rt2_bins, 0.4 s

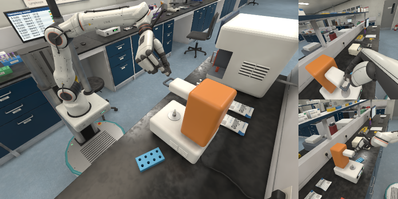R 644 248 381, 67 14 -72, 20 -98 -1, 0, tips 21 56 176, 24 74 178, 9 62 101, -14 57 90, -31 56 81. Camera 921 -194 703, -48 55 -68, 77 64 -2

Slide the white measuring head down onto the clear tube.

0 157 135 127 128 128 128 255 128 128 128 128 128 128 128 128 126 128 129 125 128 129 126
